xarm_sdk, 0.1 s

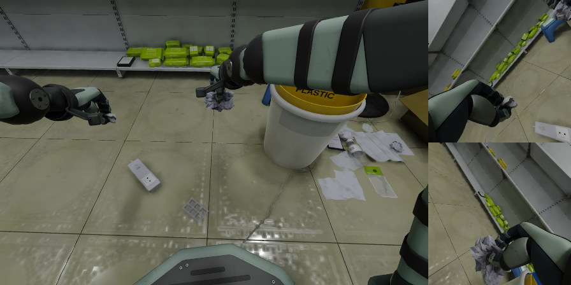R 583 -61 484, 26 5 -97, 95 17 26, 15, tips 13 24 105, 17 52 105, 4 52 105, -10 47 103. L 518 230 478, 25 -2 -97, -97 7 -25, 8, tips 13 -29 104, 17 -50 105, 3 -48 106, -11 -45 103. Base. Head -6 48. Camera 129 -7 784, 67 -7 -74, -10 -99 0
right.set_servo_cartesian([582.5, -60.9, 483.8, 164.9, -0.2, 100.3])
right.set_gripper_position(155)
right.move_thumb(13.3, 24.4, 104.7)
right.move_index(17.2, 51.5, 105.1)
right.move_middle(3.6, 52.0, 104.6)
right.move_ring(-10.3, 47.3, 102.7)
left.set_servo_cartesian([518.5, 230.4, 478.4, -165.6, -0.1, -94.4])
left.set_gripper_position(81)
left.move_thumb(12.7, -28.8, 104.0)
left.move_index(17.2, -49.9, 104.9)
left.move_middle(2.9, -48.1, 105.6)
left.move_ring(-10.6, -44.8, 102.6)
base.move(0.0, 0.0, 0.0)
head.move(-5.9, 47.9)

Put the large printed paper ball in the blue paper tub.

right.set_servo_cartesian([582.9, -61.3, 483.4, 165.0, -0.3, 100.3])
right.set_gripper_position(130)
right.move_thumb(12.5, 26.3, 104.1)
right.move_index(17.2, 50.8, 104.9)
right.move_middle(3.3, 51.4, 103.8)
right.move_ring(-10.1, 47.0, 102.3)
left.set_servo_cartesian([518.8, 230.1, 478.1, -165.7, -0.1, -94.4])
left.set_gripper_position(67)
left.move_thumb(12.3, -29.4, 103.8)
left.move_index(17.2, -49.7, 104.8)
left.move_middle(3.0, -47.4, 104.9)
left.move_ring(-10.5, -44.8, 102.4)
base.move(34.7, -32.1, -0.7)
head.move(-6.0, 47.9)
